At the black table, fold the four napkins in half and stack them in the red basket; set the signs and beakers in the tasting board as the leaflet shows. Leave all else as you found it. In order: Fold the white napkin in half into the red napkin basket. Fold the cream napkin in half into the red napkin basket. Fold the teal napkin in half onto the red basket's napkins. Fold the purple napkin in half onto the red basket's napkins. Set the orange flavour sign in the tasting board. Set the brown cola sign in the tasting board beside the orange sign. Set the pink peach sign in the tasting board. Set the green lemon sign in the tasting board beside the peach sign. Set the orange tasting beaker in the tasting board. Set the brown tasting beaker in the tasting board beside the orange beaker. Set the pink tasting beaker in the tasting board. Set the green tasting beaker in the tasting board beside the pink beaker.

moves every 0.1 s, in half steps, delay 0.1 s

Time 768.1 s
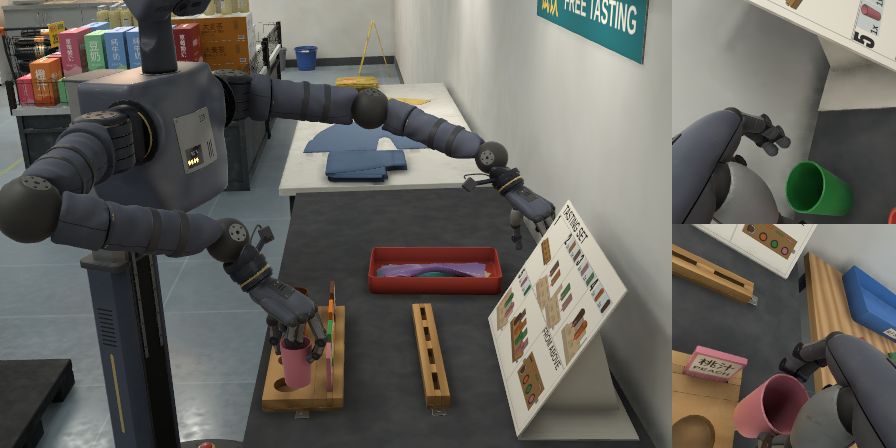C520 R480665548501600500593499464045t515514624i524574625m506573625r490543556l478541551e392589518 L607668658516599500438510578073t515497625i524410626m506409626r490460566l478461560e520600716

R482510532501502502500
R486512534501504502500
R489514531e523502500
R491512527500502500500
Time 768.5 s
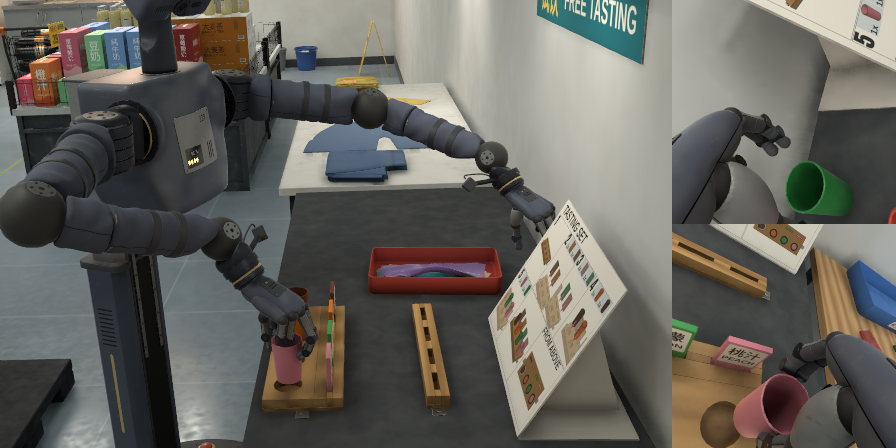C520 R477668555500600501592500461045t515514624i524574625m506573625r490543556l478541551e393591518 L607668658516599500438510578073t515497625i524410626m506409626r490460566l478461560e520600716

R496510521
R496512518
R500510513
R499510508
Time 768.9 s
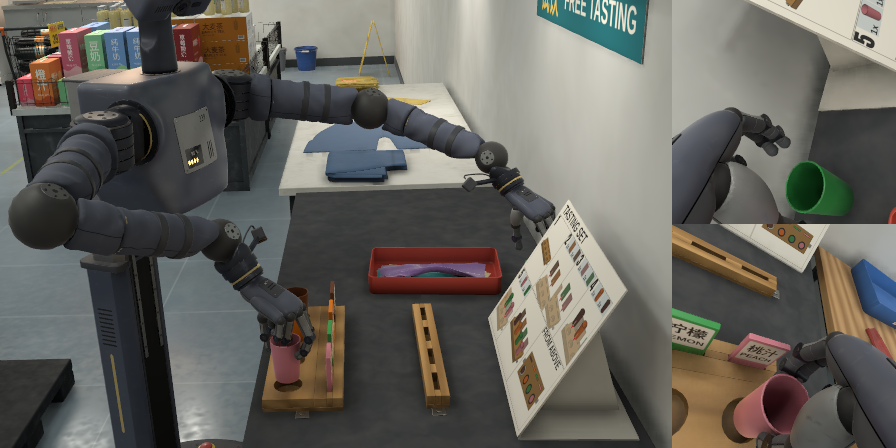C520 R476670560500600501592500461045t515514624i524574625m506573625r490543556l478541551e396591518 L607668658516599500438510578073t515497625i524410626m506409626r490460566l478461560e520600716

R499506506
R500502503
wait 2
R500502500
R499506498
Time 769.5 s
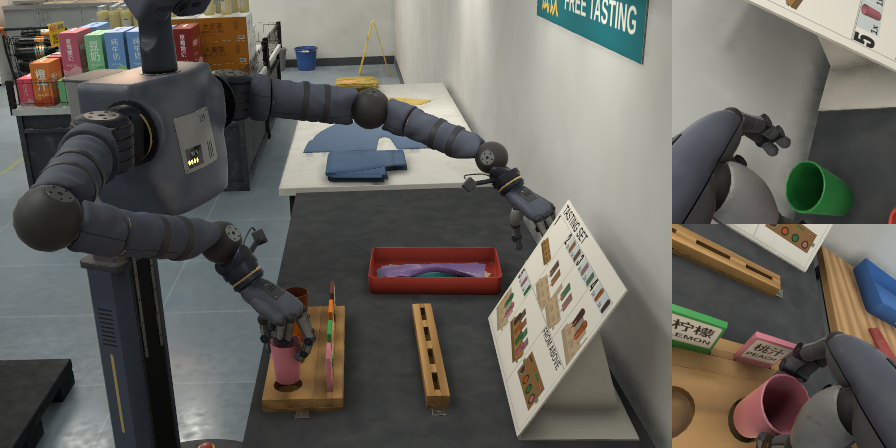C520 R476671561500600501592500461045t515514624i524574625m506573625r490543556l478541551e398592518 L607668658516599500438510578073t515497625i524410626m506409626r490460566l478461560e520600716

R500508497
R500508497
R500508500
R498508501
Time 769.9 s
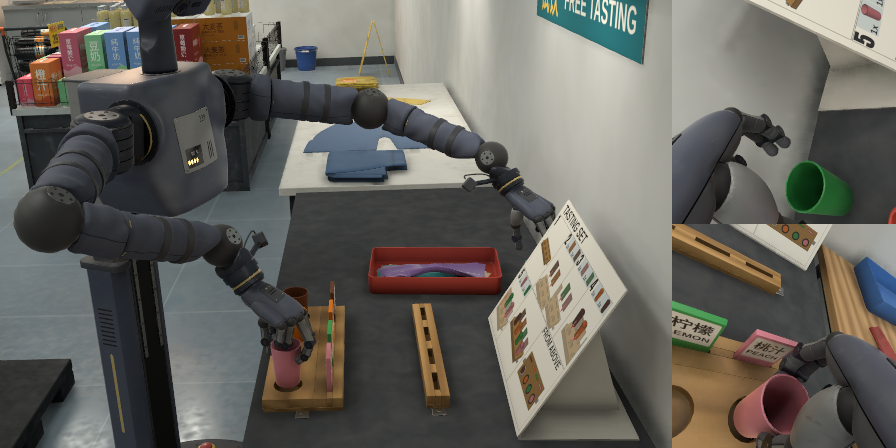C520 R476673560500600501592500461045t515514624i524574625m506573625r490543556l478541551e398593518 L607668658516599500438510578073t515497625i524410626m506409626r490460566l478461560e520600716

R500506500
R500508500
R500508500
R500508500
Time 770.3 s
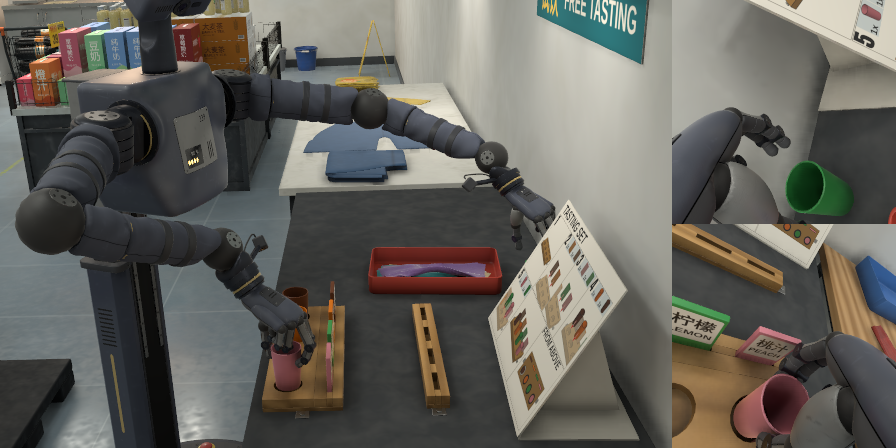C520 R476675560500600501592500461045t515514624i524574625m506573625r490543556l478541551e399594518 L607668658516599500438510578073t515497625i524410626m506409626r490460566l478461560e520600716

R500508500
R500510500
R500508500
R498506501
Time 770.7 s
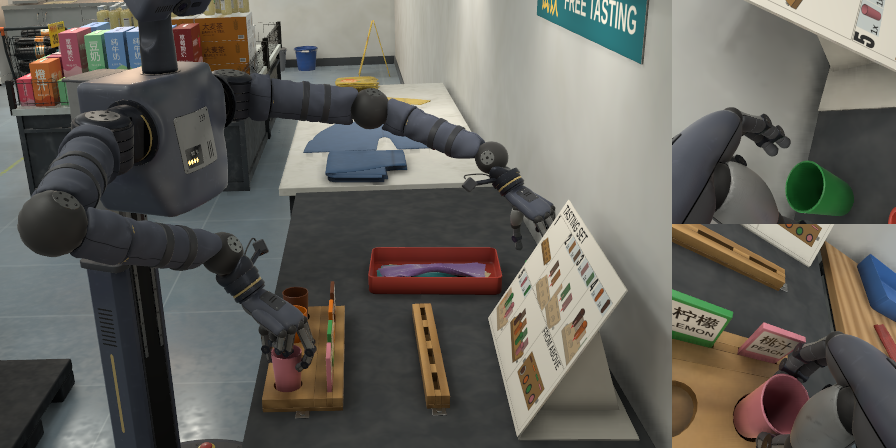C520 R476677560500600501592500461045t515514624i524574625m506573625r490543556l478541551e399595518 L607668658516599500438510578073t515497625i524410626m506409626r490460566l478461560e520600716

R498506501t499513499i499493499m500494499l500501500
R500506500
R500506500
R500504500
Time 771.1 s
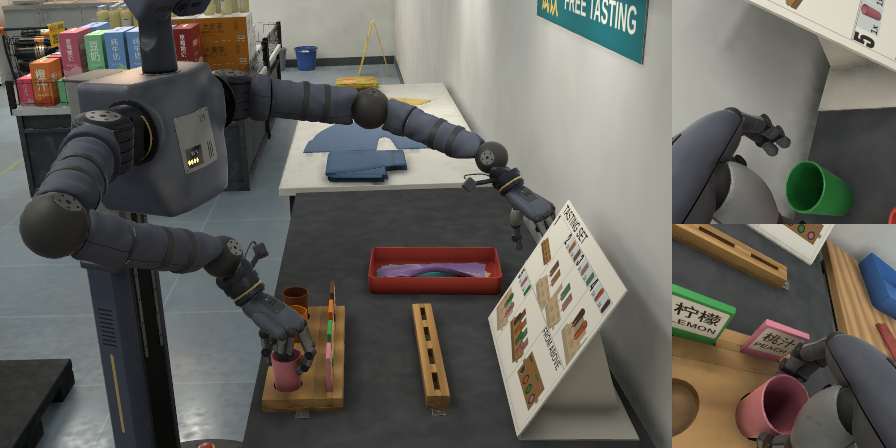C520 R476678560500600501592500461045t514514624i524574625m506573625r490543556l478542551e400595518 L607668658516599500438510578073t515497625i524410626m506409626r490460566l478461560e520600716

R500504500t502513499
hold
R500504500
R500500500
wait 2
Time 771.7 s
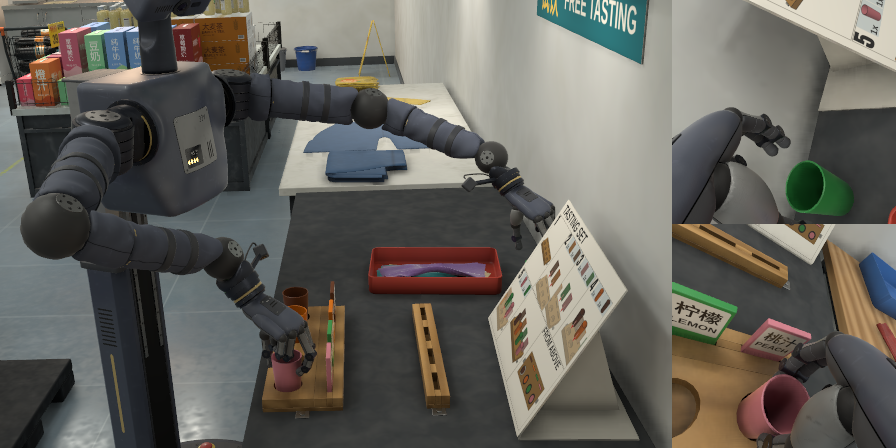C520 R476679560500600501592500461045t514514625i524574625m506573625r490543556l478542551e400596518 L607668658516599500438510578073t515497625i524410626m506409626r490460566l478461560e520600716

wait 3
Rt501507499i500497499m500497499
Rt500501500i500499500m500499500
Rt500499500i500501500m500501500
Rt500498500i500503500m500503500
Rt500497500i500504500m500504500
Rt500494500i500509500m500509500r500499502l500499501
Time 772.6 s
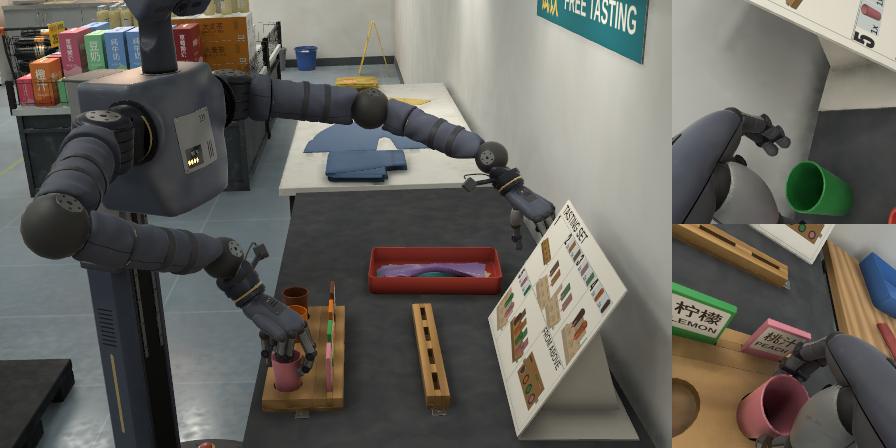C520 R476679560500600501592500461050t515512625i524576625m506576625r490543556l478542551e400596518 L607668658516599500438510578073t515497625i524410626m506409626r490460566l478461560e520600716

Rt500489500i500514500m500515500r500498504l501498503
Rt500493500m500512500r500499503l501498506
Rr500499506l501499503
Rl500500502
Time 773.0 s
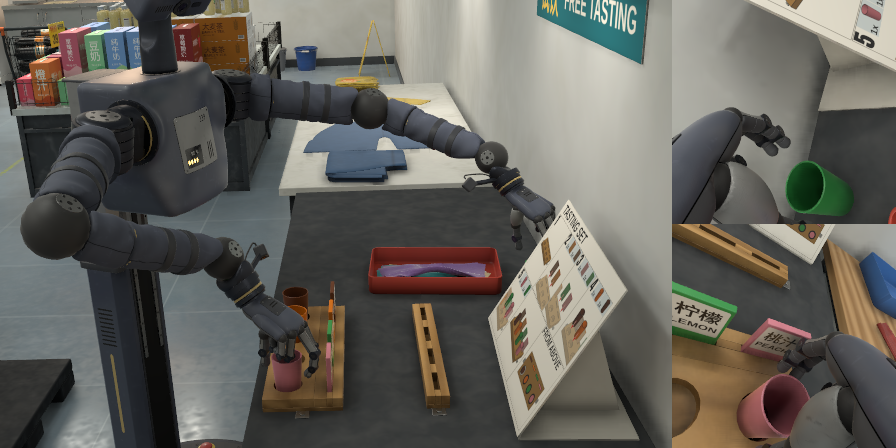C520 R476679560500600501592500461073t515503625i524590625m506590626r490541559l478540555e400596518 L607668658516599500438510578073t515497625i524410626m506409626r490460566l478461560e520600716

Rl500500502
Rr500500502
Rr500500502
Rl500500502
Rr500499502
R499498498
R499494498l501499501
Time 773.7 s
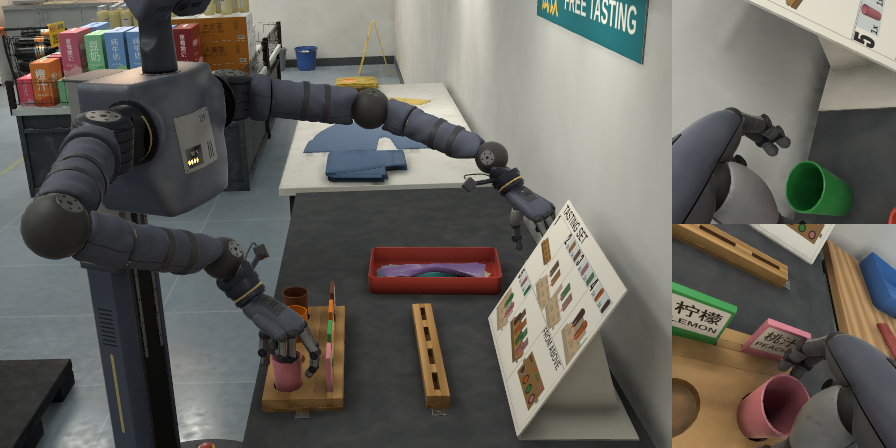C520 R476679560500600501592500461074t515502625i524591625m506591625r490540566l478540559e400596518 L607668658516599500438510578073t515497625i524410626m506409626r490460566l478461560e520600716

R500488500 L500502500
R498480501 L500504500
R498472501 L502504499
R498462501 L503506500
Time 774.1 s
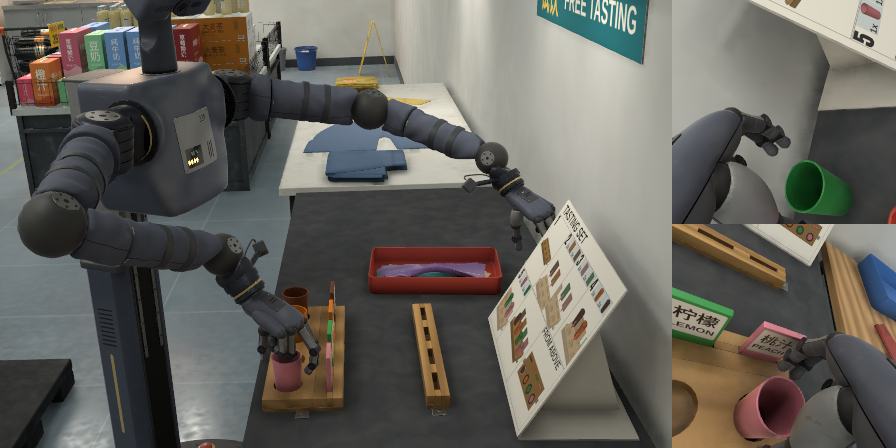C520 R476676560500600501592500461074t515502625i524591625m506591625r491540566l479539560e399595518 L607669658516599500438510578073t515497625i524410626m506409626r490460566l478461560e520600716

R498456497 L503508500
R495452494 L503510500
R492450486498502501500 L504508499
R488454479498504501500 L503510498
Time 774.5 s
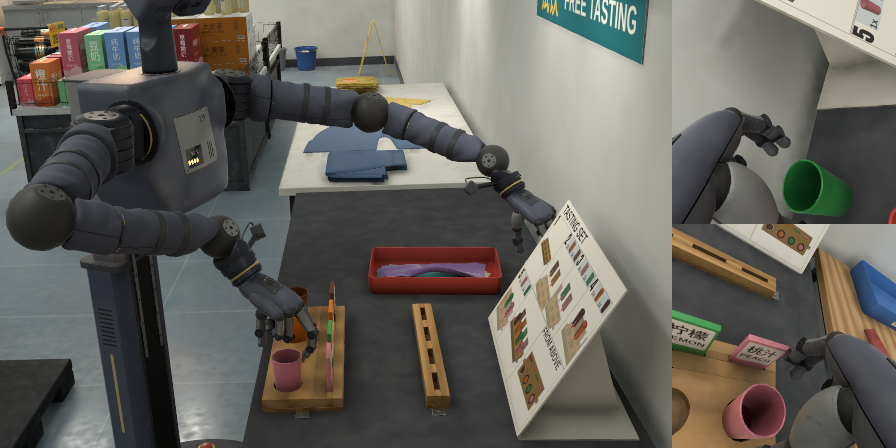C520 R475667559500600501592500461074t515502625i524591625m506591625r491540566l479539560e395591518 L608671658516599500438510578073t515497625i524410626m506409626r490460566l478461560e520602714

R487462467500506500500 L502510499
R485468461500506500500 L502510499
R483472458499506498500 L503508500
R481474456499508498500 L502508499
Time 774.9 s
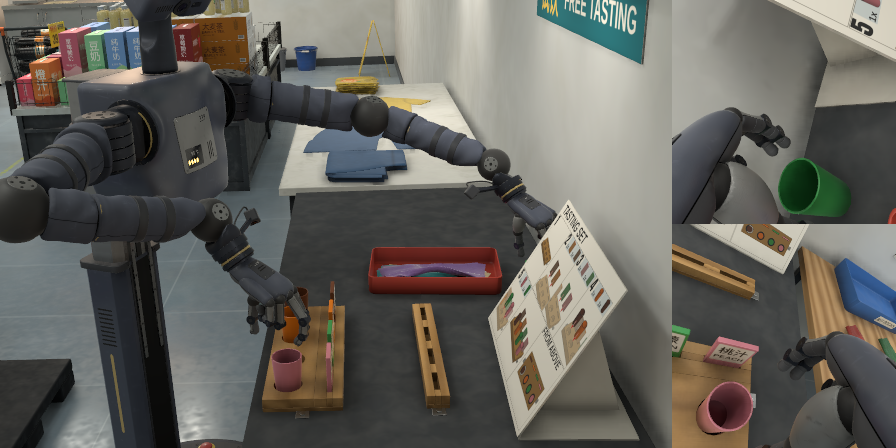C520 R472659553500600500591500457074t515502625i524591625m506591625r491540566l479539560e386588518 L608673658516599500438510578073t515497625i524410626m506409626r490460566l478461560e520604712

R482478453500508500500 L500510500
R482480453500508503500 L500510500
R482482453498508501500 L500510500
R480484452500506500500 L500508500
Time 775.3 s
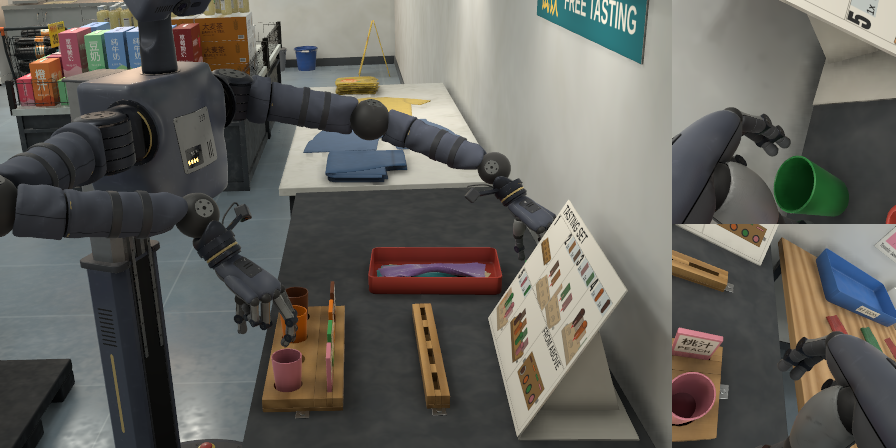C520 R468654543500600500588500452074t515502625i524591625m506591625r491540566l479539560e375588520 L608675658516599500438510578073t515497625i524410626m506409626r490460566l478461560e520605710

R479486450500506500500 L500508503
R479486450500508500500 L500508500
R479488453500508500500 L500510500
R480490452500508500500 L500510500
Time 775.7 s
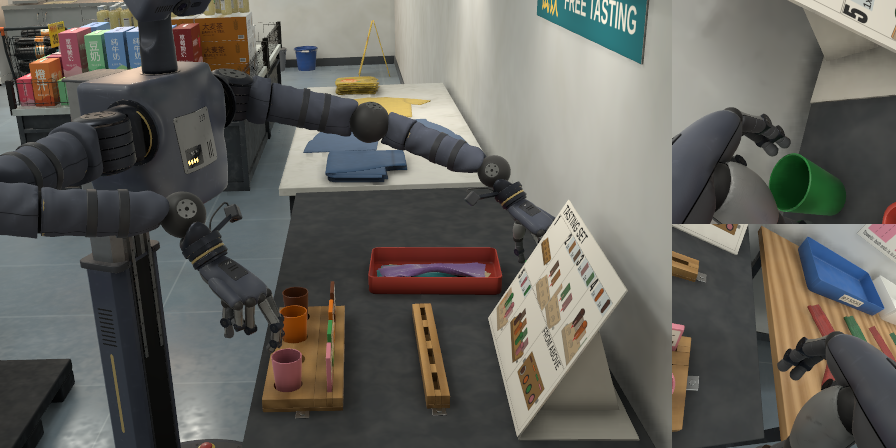C520 R464650533500600500585500448074t515502625i524591625m506591625r491540566l479539560e366587523 L608677658516599500438510578073t515497625i524410626m506409626r490460566l478461560e519607709

R479492453500510500500 L500510500
R478492452500510500500 L500508500
R476494453500508500500e474506515 L500508500
R479494456500508500500e474510515 L500508500
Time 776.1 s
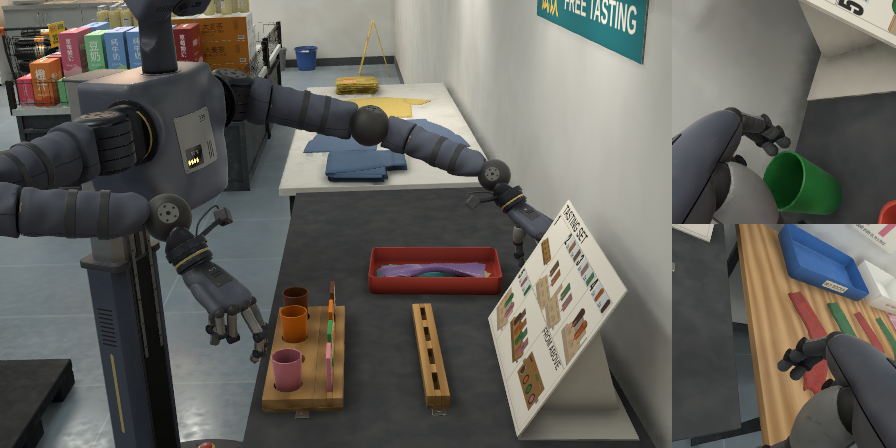C520 R459649523500600500582500442074t515502625i524591625m506591625r491540566l479539560e359588526 L608679658516599500438510578073t515497625i524410626m506409626r490460566l478461560e519608708

R482496463500508500500 L500508500
R484498469500508500500 L500506500
R487500480
R492498486 L500502500
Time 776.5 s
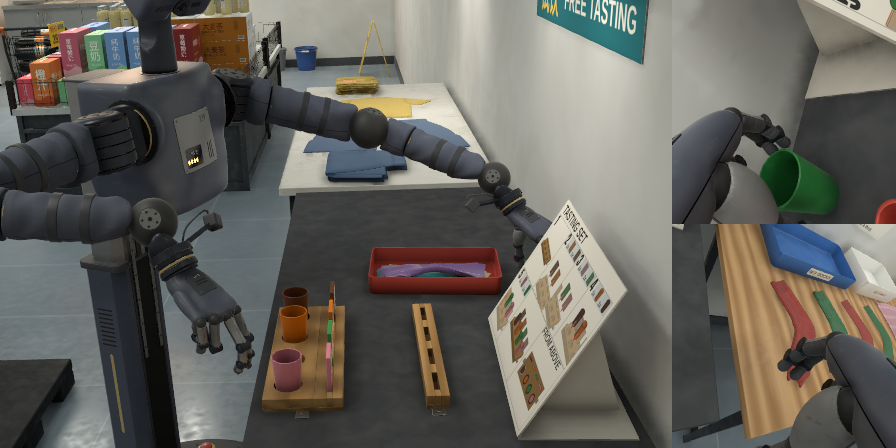C520 R455648515500600500578500438074t515502625i524591625m506591625r491540566l479539560e355589528 L608680658516599500438510578073t515497625i524410626m506409626r490460566l478461560e519609707

R497498492498502501500
hold
R500500500
hold
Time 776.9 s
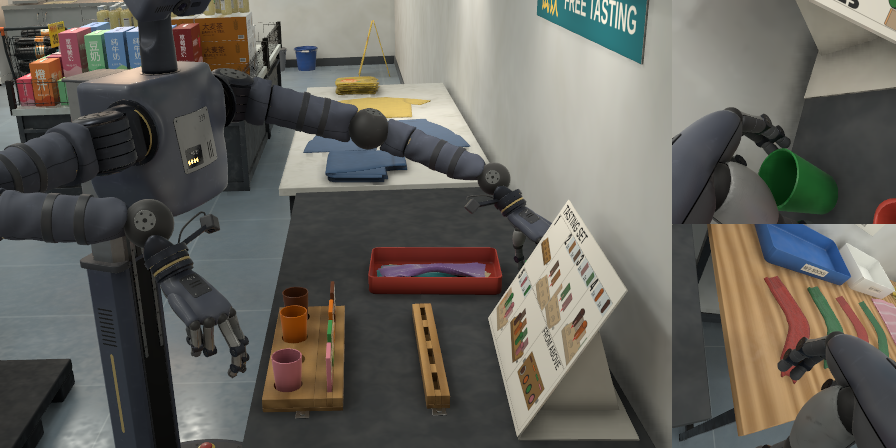C520 R454648513500600500577500437074t515502625i524591625m506591625r491540566l479539560e354589529 L608681658516599500438510578073t515497625i524410626m506409626r490460566l478461560e519610707

hold
Lt500496500i500504500m500505500
hold
Lt500496500m500505500
Lt500496500i500504500m500505500
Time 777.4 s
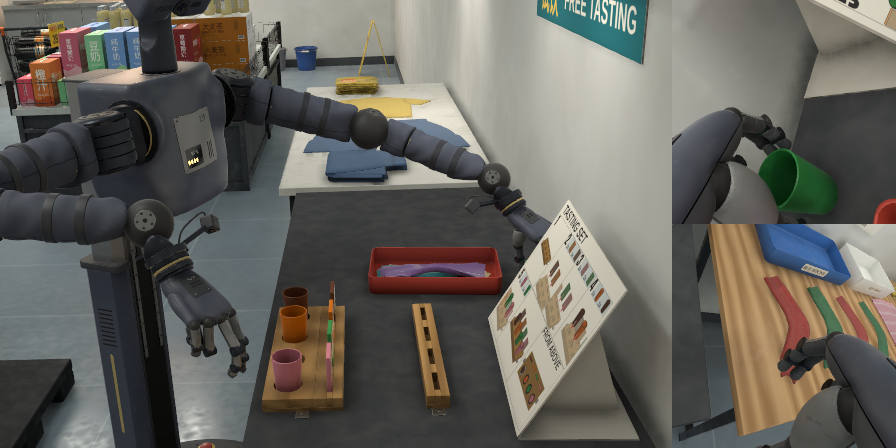C520 R454648512500600500577500437074t515502625i524591625m506591625r491540566l479539560e354589529 L608681658516599500438510578066t515494625i524413626m506414626r490460566l478461560e519610707

Lt500496500i500504500m500505500
Lt500496500i500504500m500505500
Lt500496500i500504500m500506500
Lt500496500i500505500m500506500
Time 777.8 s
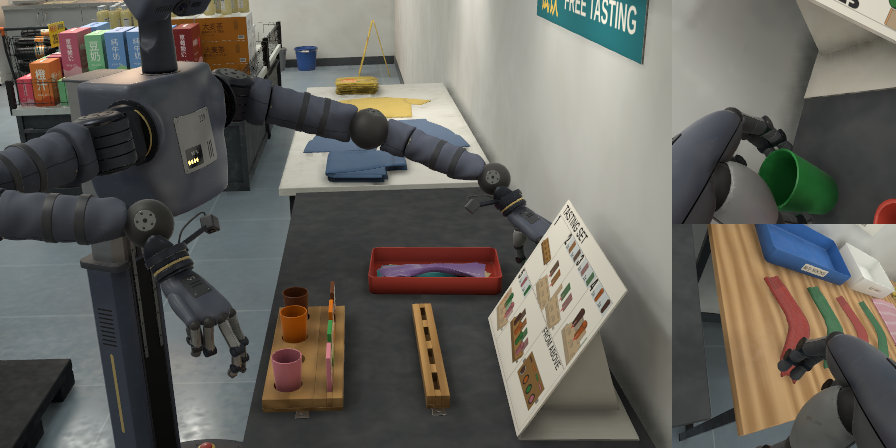C520 R454648513499600500577500437074t515502625i524591625m506591625r491540566l479539560e354589529 L608681658516599500438510578056t515489625i524418626m506420626r490460566l478461560e519610707

Lt500496500i500505500m500506500
Lt500496500i500505500m500506500
Lt500501500i500506500m500501500
Li500506500m500500499
